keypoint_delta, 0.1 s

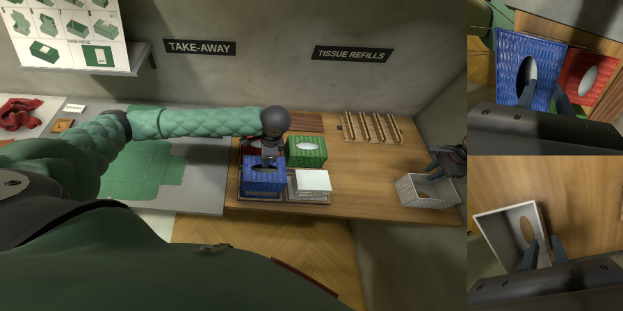R 763 732 371, 0 100 0, 10 0 100, 26. L 113 654 392, 0 100 -1, 6 1 100, 36. Base. Camera 826, 0 85 53, 100 0 0

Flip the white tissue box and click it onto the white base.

R499518499502501502502500502 L502529498496500486498501518 B500500500
